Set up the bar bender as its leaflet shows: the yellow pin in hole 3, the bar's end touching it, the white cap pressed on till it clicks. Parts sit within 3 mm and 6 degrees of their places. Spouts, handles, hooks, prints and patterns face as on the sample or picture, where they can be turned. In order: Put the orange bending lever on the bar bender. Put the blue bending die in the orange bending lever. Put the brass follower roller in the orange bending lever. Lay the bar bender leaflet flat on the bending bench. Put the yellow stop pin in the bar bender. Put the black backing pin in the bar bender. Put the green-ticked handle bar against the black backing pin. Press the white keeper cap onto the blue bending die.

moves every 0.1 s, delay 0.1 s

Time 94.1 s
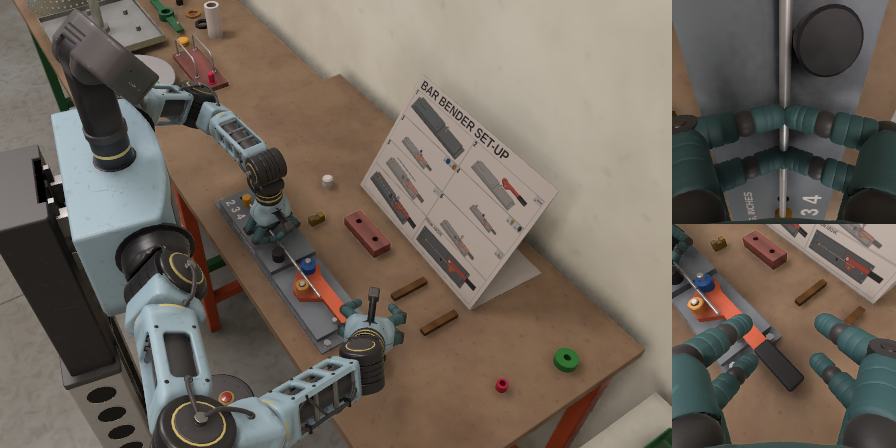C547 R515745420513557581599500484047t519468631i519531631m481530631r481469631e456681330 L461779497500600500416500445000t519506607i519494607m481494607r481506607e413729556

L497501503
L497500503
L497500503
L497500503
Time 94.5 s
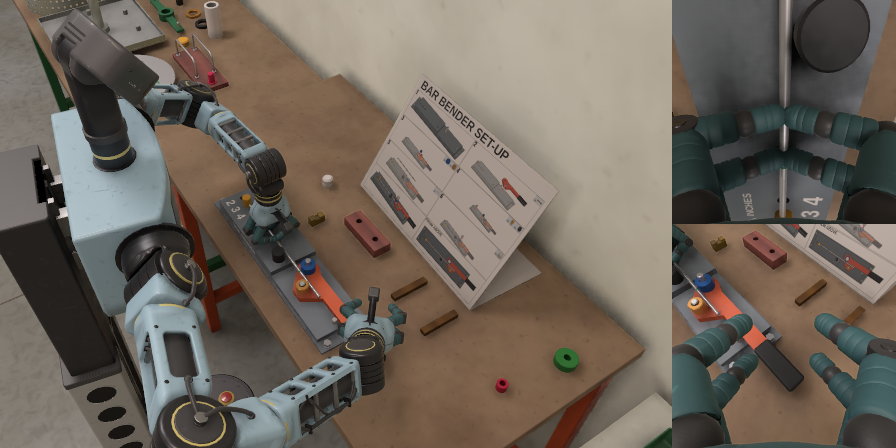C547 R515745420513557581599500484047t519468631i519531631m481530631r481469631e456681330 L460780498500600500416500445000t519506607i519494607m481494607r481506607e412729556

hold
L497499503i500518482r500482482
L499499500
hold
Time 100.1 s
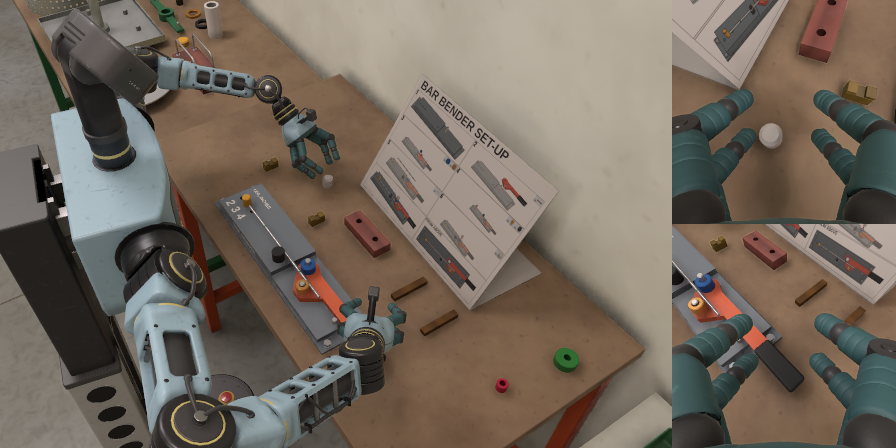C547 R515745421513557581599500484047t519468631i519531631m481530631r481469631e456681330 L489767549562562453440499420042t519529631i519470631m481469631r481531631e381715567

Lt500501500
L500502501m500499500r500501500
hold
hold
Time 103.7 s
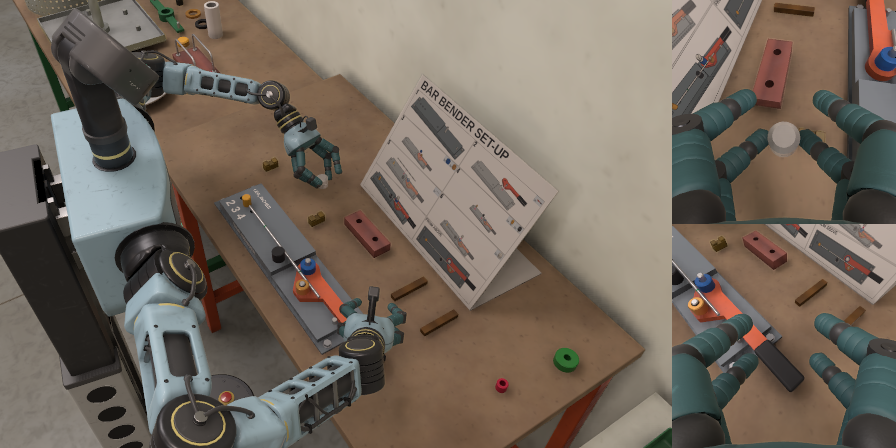C547 R515745420513557581599500484047t519468631i519531631m481530631r481469631e456681330 L489757520552560439424500435042t519530631i519471631m481481630r481519630e386717567

L491499431499514500500
L491499431499514500500
L490499430500514499500
L490499430500514500500
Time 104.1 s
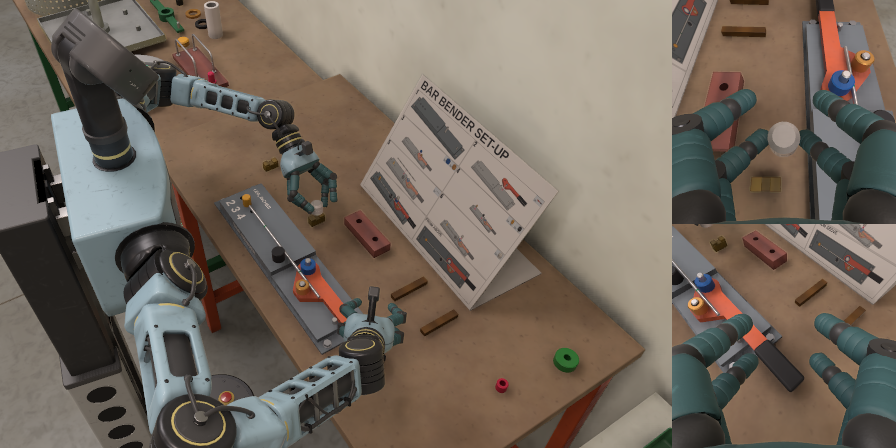C547 R515745420513557581599500484047t519468631i519531631m481530631r481469631e456681330 L486757498542560432415500448042t519530631i519471631m481481630r481519630e392723564

L490499432500513500500
L491502438500512500500
L492505448500510499500
L494508463
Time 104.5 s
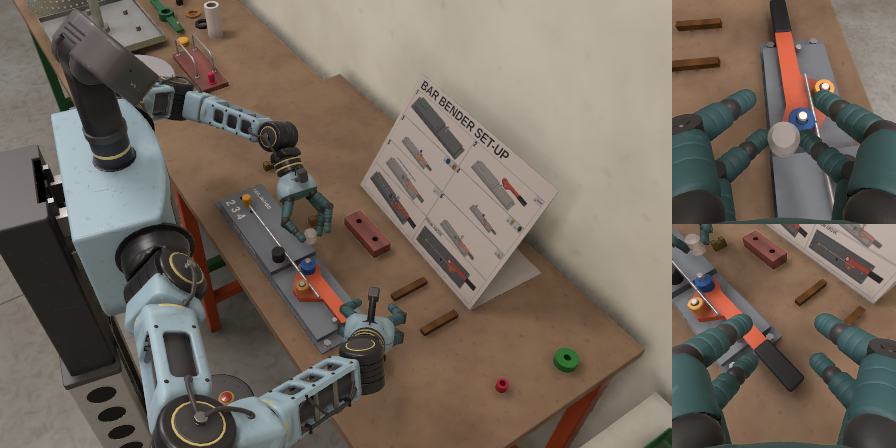C547 R515745420513557581599500484047t519468631i519531631m481530631r481469631e456681330 L484758478532560427409500459042t519530631i519471631m481481630r481519630e401729559

L496509477
L497507488
hold
hold
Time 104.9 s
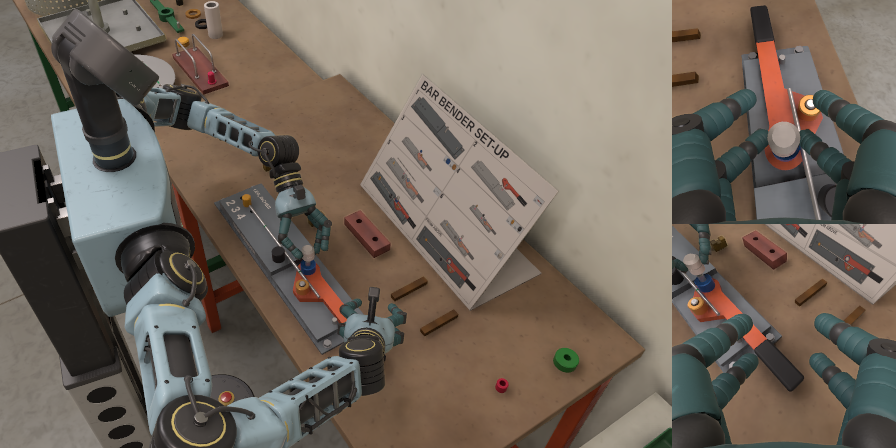C547 R515745420513557581599500484047t519468631i519531631m481530631r481469631e456681330 L483760472531560426408501462042t519530631i519471631m481481630r481519630e404732557

hold
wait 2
L498502500
L498505500
L499506500
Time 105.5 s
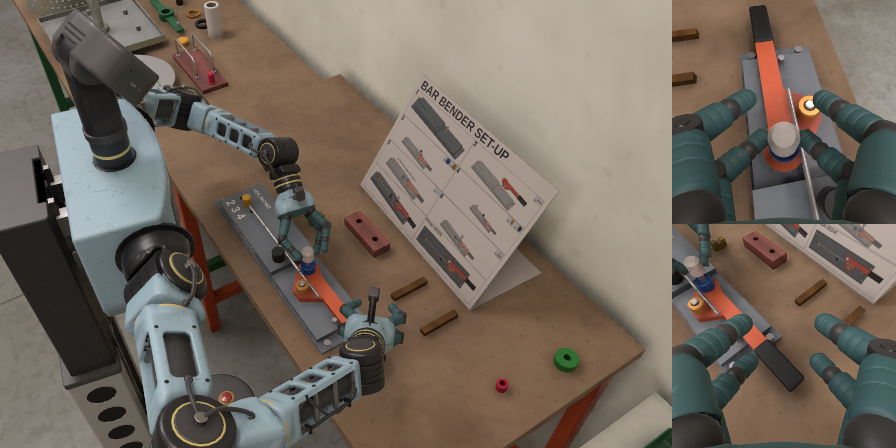C547 R515745420513557581599500484047t519468631i519531631m481530631r481469631e456681330 L483761472531560426408500462042t519530631i519471631m481481630r481519630e403732557

L499507501
L499507501
L499507501
L499507500
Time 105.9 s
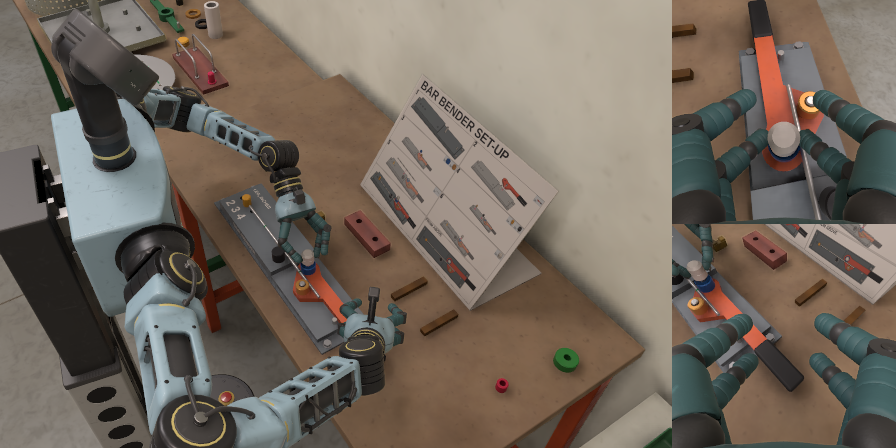C547 R515745420513557581599500484047t519468631i519531631m481530631r481469631e456681330 L483763472531560426407500462042t519530631i519471631m481481630r481519630e403733556

L499507500
hold
hold
hold
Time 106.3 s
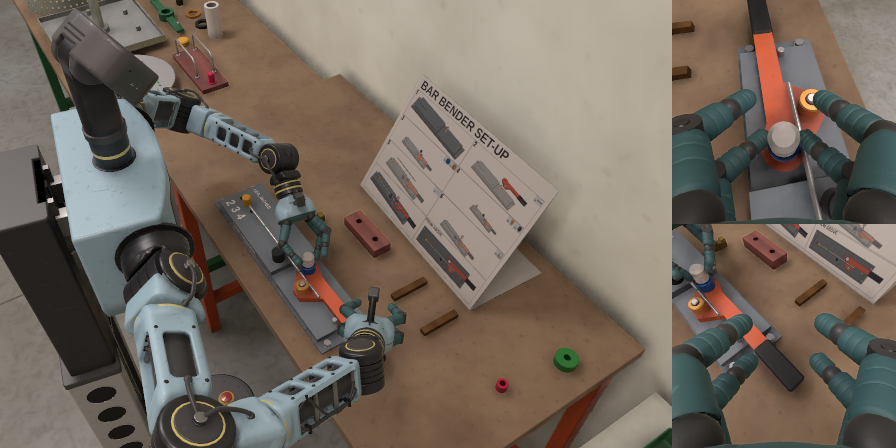C547 R515745420513557581599500484047t519468631i519531631m481530631r481469631e456681330 L483764472531560426408501462042t519530631i519471631m481481630r481519630e403733556

hold
L499501501t500498500i500503499m500501500r500500501
L499500501t500493499i500511498m500508498r500492498
Lt500488497i500520495m500517494r500483494
L499498500t500498501i500501501m500494501r500506501
L499490501m500492501r500508501
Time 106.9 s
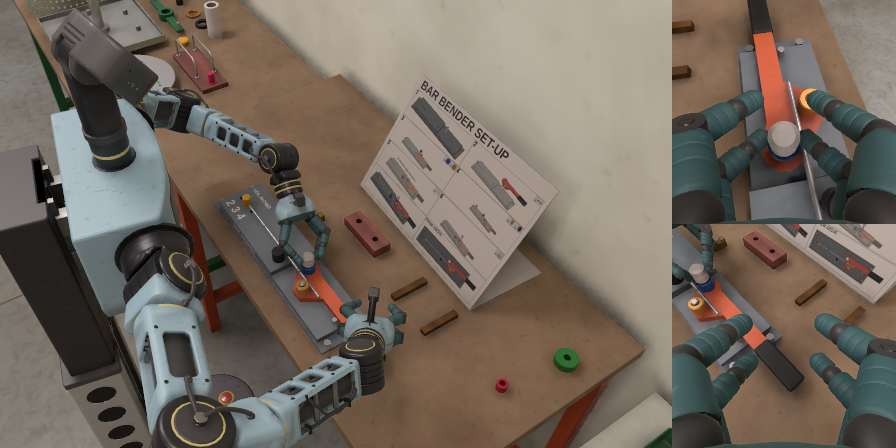C547 R515745420513557581599500484047t519468631i519531631m481530631r481469631e456681330 L483764472531560426408500462021t519521629i519483629m481481630r481519630e403733556

L499482501t500504502m500492501r500508501
L499479501m500496500r500504500
L498482500i500498500m500499500r500501500
L498488500m500501500r500499500
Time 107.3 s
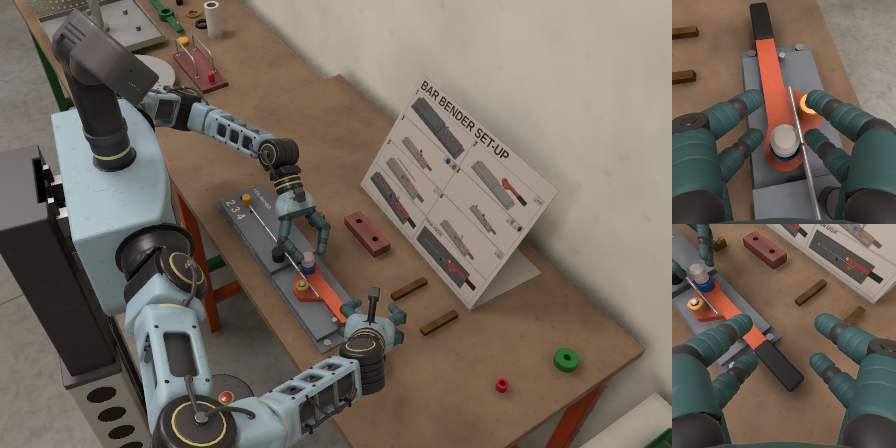C547 R515745420513557581599500484047t519468631i519531631m481530631r481469631e456681330 L483760472531560426408501462033t519525631i519476631m481474631r481526631e404732557

hold
hold
hold
hold
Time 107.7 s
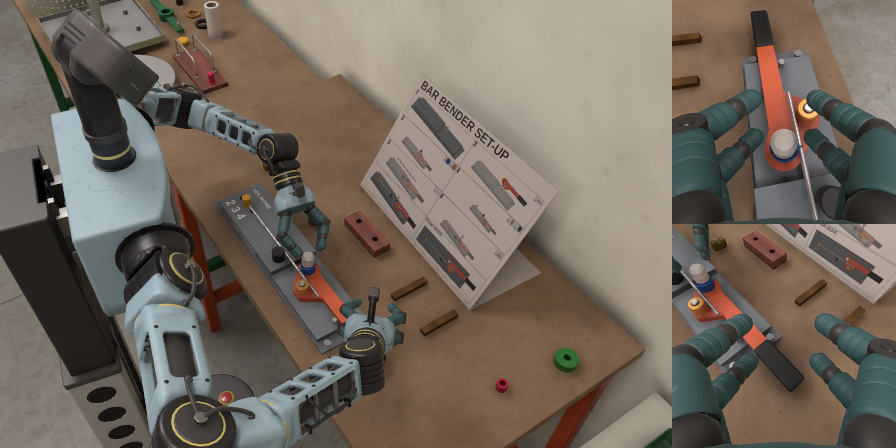C547 R515745420513557581599500484047t519468631i519531631m481530631r481469631e456681330 L483757472531560426408500462033t519525632i519475631m481475631r481525631e404731557

Lm500507500r500493500
Lm500511501r500489501
Lm500511500r500489500
Lm500512499r500488499
Lm500510498r500490498
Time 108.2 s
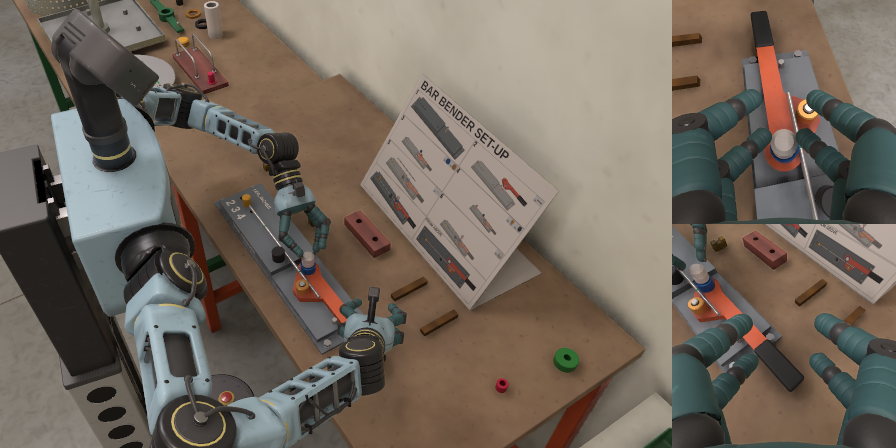C547 R515745420513557581599500484047t519468631i519531631m481530631r481469631e456681330 L483757472531560426408500462033t519525632i519475631m481485632r481515632e404731557

hold
Lm500504499r500496499
hold
hold
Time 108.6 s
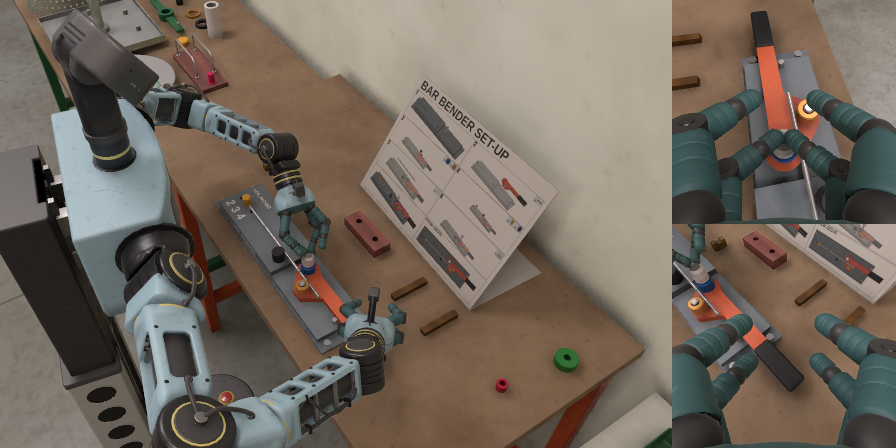C547 R515745420513557581599500484047t519468631i519531631m481530631r481469631e456681330 L483757472531560426408500462033t519525632i519475631m481493630r481507630e404731557

L499501500
L499503500
L499505500
L499506501
L499506501
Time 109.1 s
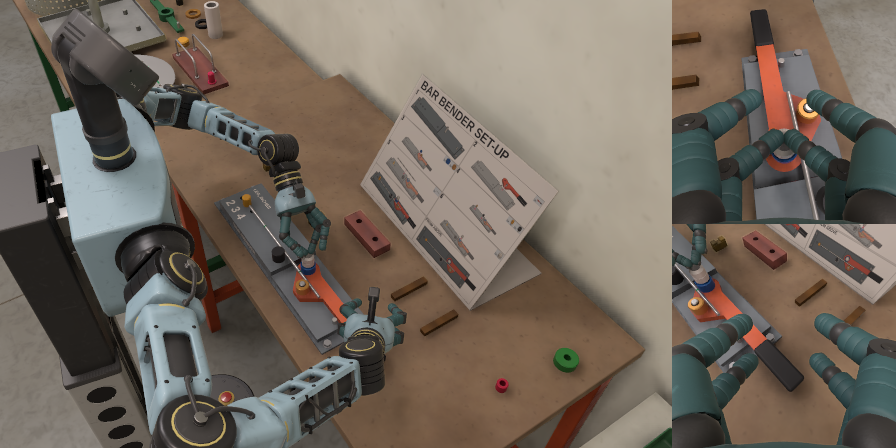C547 R515745420513557581599500484047t519468631i519531631m481530631r481469631e456681330 L483759472531560426408501462033t519525632i519475631m481493630r481507630e404732557

L499506501
L499508501r500498500
L499510501500500501500m500502500r500497500
L499511501m500504500
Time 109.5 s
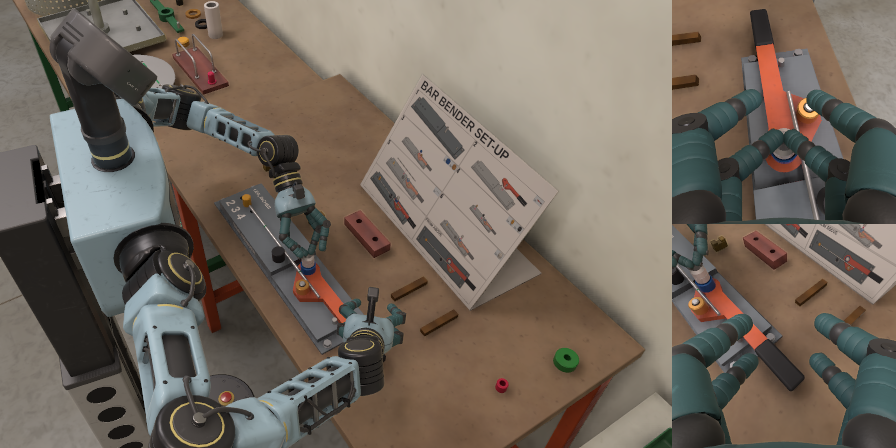C547 R515745420513557581599500484047t519468631i519531631m481530631r481469631e456681330 L483759472531559426408501462033t519525632i519475631m481492630r481507630e404732557

L499512501m500505499r500496500
L499513502m500507498
L499515502m500509497
L500515502m500511495r500496500
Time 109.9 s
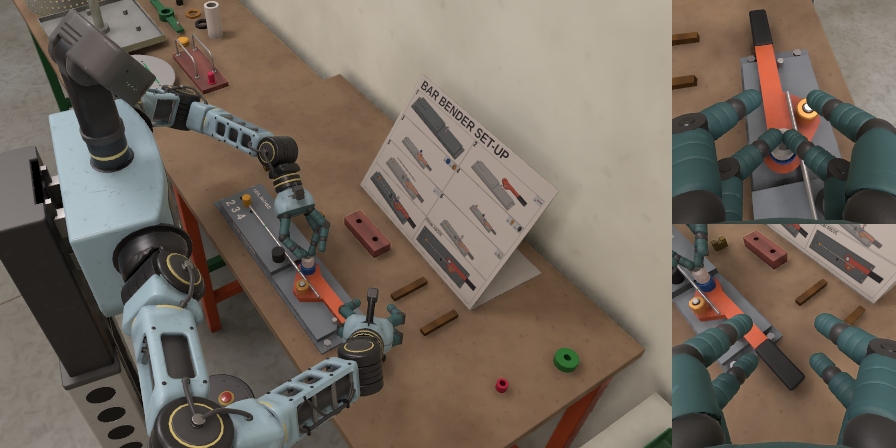C547 R514745420513557581599500484047t519468631i519531631m481530631r481469631e456681330 L483759471531559425408500462033t519525632i519475631m481491632r481506630e404732557

L501501502500500500500
L501501502501500501500
Lm500504497r500501500
L500501501m500505496
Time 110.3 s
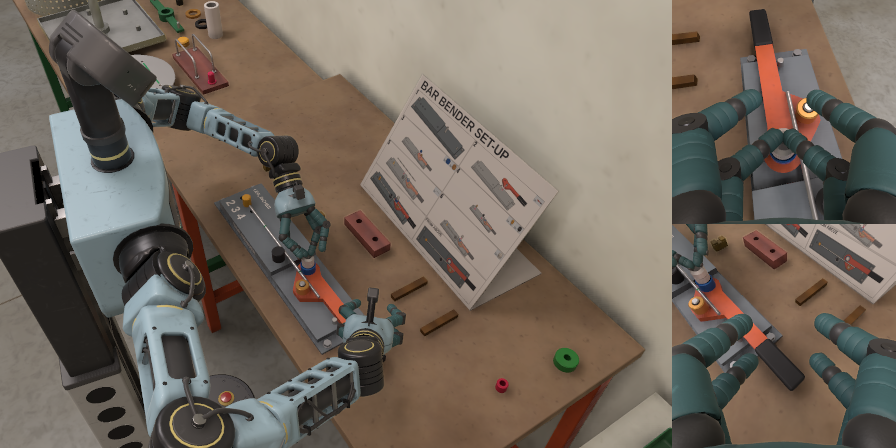C547 R515745420513557581599500484047t519468631i519531631m481530631r481469631e456682330 L483759472531559425407500462033t519525632i519475631m481493631r481507631e404732557

Lm500505496r500499498
Lm500502499r500498498
Lt500497500i500503500m500494502r500504500
L498494501t500509500i500491500m500472503r500531501
L498485502t500514500i500487500m500467502r500541500
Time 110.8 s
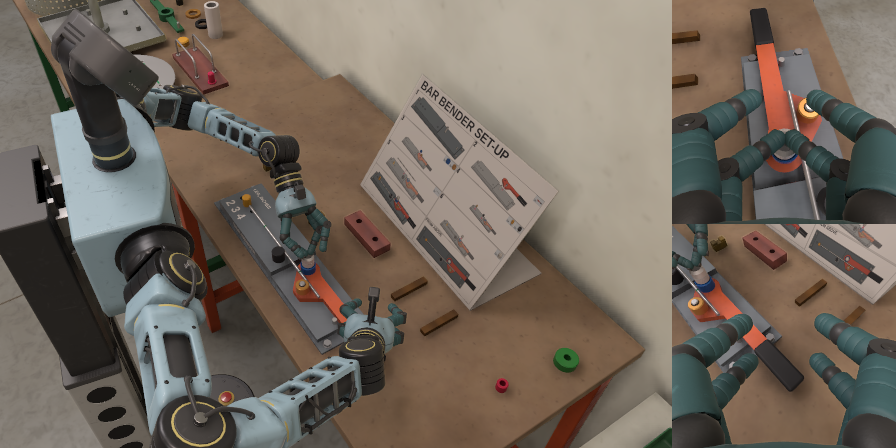C547 R515745420513557581599500484047t519468631i519531631m481530631r481469631e456681330 L483759472531560426408500462032t519524632i519476631m481491630r481509629e404732557

L499472509i500487500m500475500r500531499
L500463520r500510499
L501464536r500498500
L502470552
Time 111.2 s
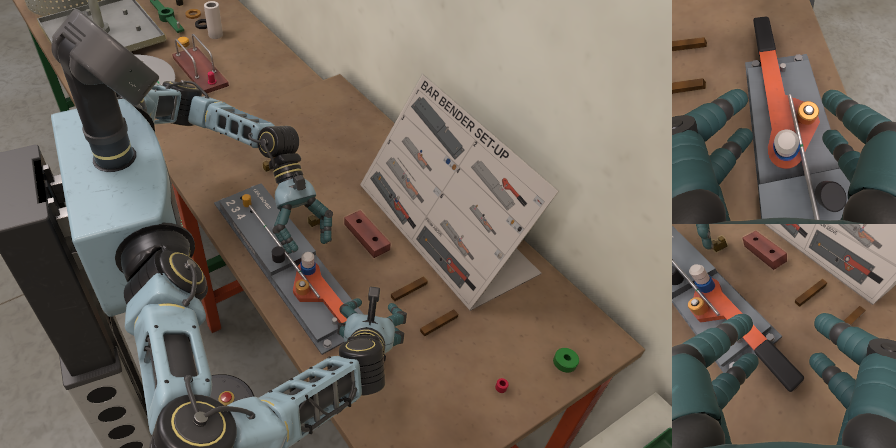C547 R515745420513557581599500484047t519468631i519531631m481530631r481469631e456681330 L483751475531560426408500462058t519538632i519463631m481463631r481542630e403727560

L502478560
L502483563
L502487554
R499500500 L502491542
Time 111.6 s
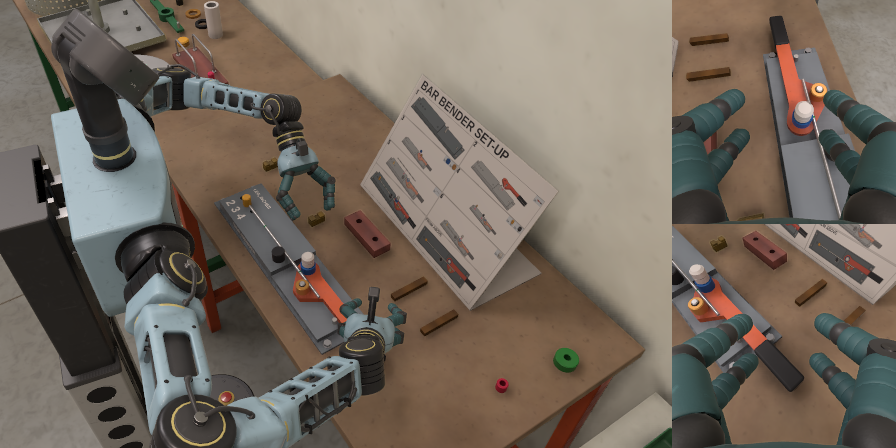C547 R515745420513557581599500484047t519468631i519531631m481530631r481469631e456681330 L484744493531560426408500462060t519538631i519462631m481462631r481539631e397721565

L501494527
L500497515
hold
hold
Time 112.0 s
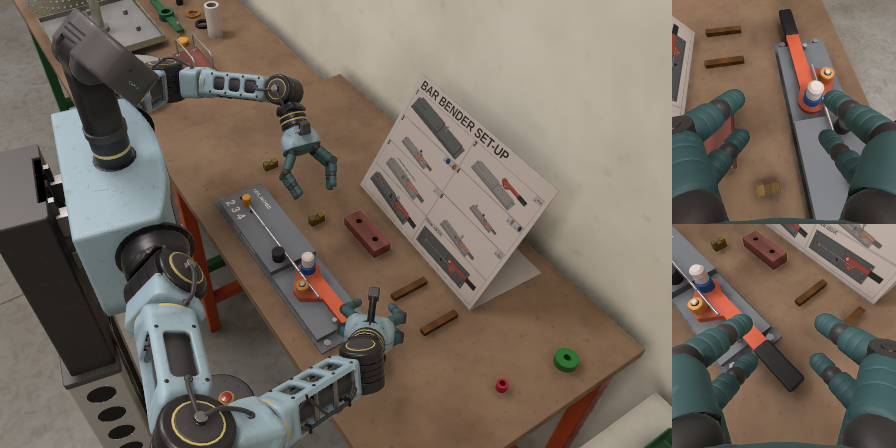C547 R515745420513557581599500484047t519468631i519531631m481530631r481469631e456681330 L485742502531560426408500462060t519538631i519462631m481462631r481539631e396720565

hold
hold
hold
hold
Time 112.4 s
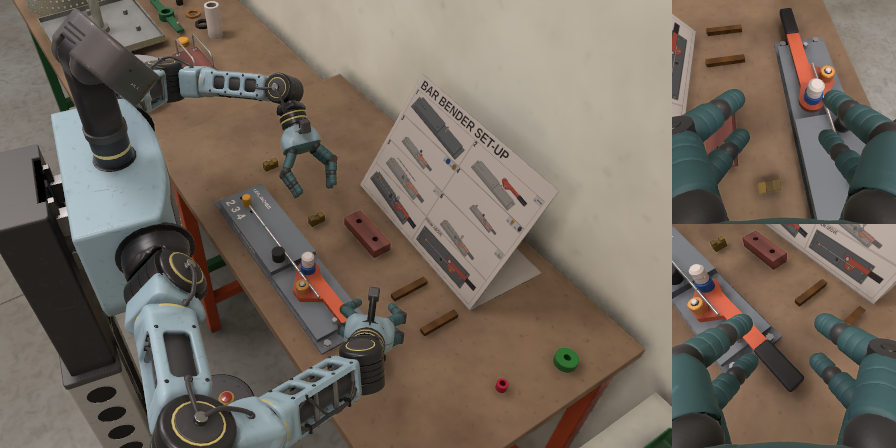C547 R515745420513557581599500484047t519468631i519531631m481530631r481469631e456681330 L485742502531560426408500462060t519538631i519462631m481462631r481539631e396720566

hold
hold
hold
hold
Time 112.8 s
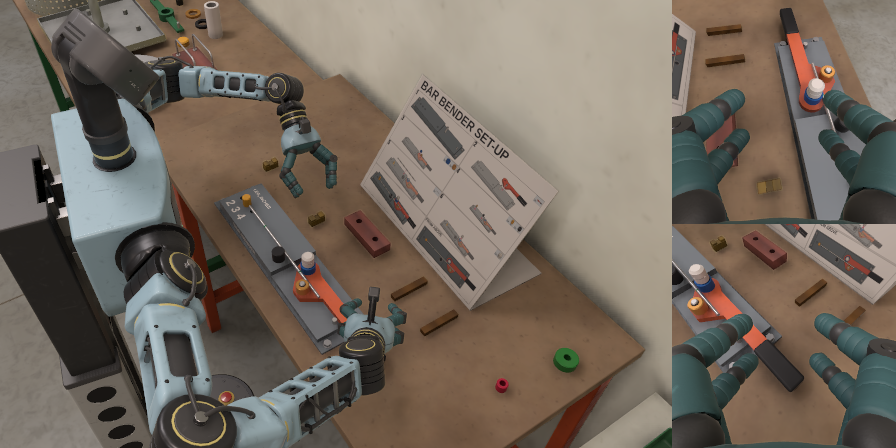C547 R515745420513557581599500484047t519468631i519531631m481530631r481469631e456681330 L485742502531560426408500462060t519538631i519462631m481462631r481539631e396720565

done
